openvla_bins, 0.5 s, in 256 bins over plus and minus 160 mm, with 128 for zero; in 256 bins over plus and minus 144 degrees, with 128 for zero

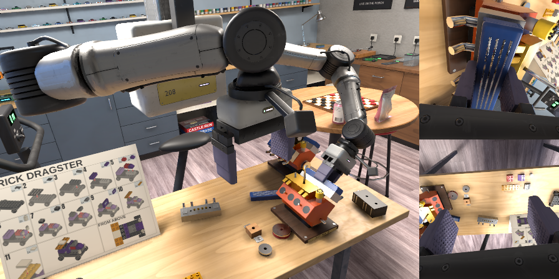R 69 30 419, 8 90 43, -85 29 -43, 94. L 358 124 871, -58 81 7, -70 -45 -55, 33. Base. Camera 645, -8 -90 -43

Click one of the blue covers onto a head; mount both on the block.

128 128 128 128 128 128 255 124 134 128 128 128 128 0 128 128 128
